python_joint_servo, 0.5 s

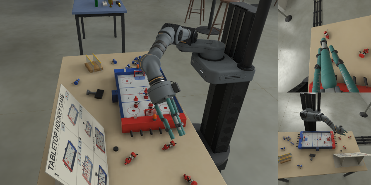R joints 21 -72 63 49 41 59 -122, 450 555 136, -23 74 -63, 84 48 25, 37. Torso joints 703. Base. Camera 723 1150 739, -16 -82 -55, -98 19 1
arm.servo_j([0.366, -1.265, 1.104, 0.853, 0.713, 1.022, -2.125])
arm.gripper.move(0.037)
torso.move(0.703)
base.move(0.000, 0.000, 0.000)

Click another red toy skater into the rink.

arm.servo_j([-0.067, -0.891, 1.329, 0.583, 0.620, 1.044, -2.229])
